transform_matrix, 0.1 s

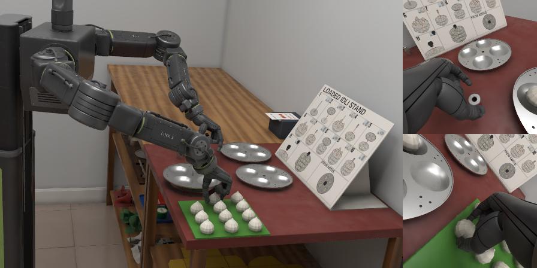R 552 -281 24, 0 0 -100, 86 51 0, 20, tips 13 16 104, 13 60 105, 5 37 61, -8 34 55, -18 33 49. L 537 0 62, 6 -47 -88, -99 -14 0, 27, tips 13 -12 104, 13 -66 105, 5 -37 63, -8 -34 56, -18 -33 50. Base. Camera 463 -1672 703, 2 94 -33, 100 1 9
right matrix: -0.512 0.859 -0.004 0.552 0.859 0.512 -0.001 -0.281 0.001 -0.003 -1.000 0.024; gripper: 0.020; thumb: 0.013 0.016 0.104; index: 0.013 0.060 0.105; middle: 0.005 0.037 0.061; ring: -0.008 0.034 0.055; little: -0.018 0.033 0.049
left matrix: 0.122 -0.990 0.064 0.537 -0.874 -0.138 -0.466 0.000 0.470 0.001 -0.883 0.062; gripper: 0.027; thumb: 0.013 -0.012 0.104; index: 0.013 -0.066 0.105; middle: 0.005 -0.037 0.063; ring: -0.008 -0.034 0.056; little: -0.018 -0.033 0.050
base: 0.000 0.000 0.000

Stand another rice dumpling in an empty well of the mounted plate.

right matrix: -0.512 0.859 -0.003 0.552 0.859 0.512 -0.001 -0.281 0.001 -0.003 -1.000 0.033; gripper: 0.005; thumb: 0.013 0.020 0.103; index: 0.013 0.055 0.104; middle: 0.005 0.037 0.058; ring: -0.008 0.033 0.052; little: -0.018 0.033 0.048
left thumb: 0.012 -0.012 0.104
